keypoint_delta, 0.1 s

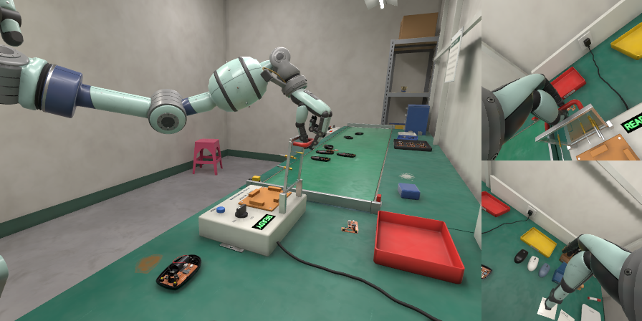R -240 -49 267, 0 100 0, 87 0 -49, 96, tips 15 -12 123, 21 106 124, 4 106 125, -13 107 122. L 173 126 678, -5 100 4, -87 -6 50, 0, tips 16 -38 123, 18 -51 124, 6 -45 63, -10 -43 56. Camera 349, 0 24 97, 100 0 0

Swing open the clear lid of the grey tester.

R500500500 L505502497501499499501499499t501487495i501510496m500500500r500499500
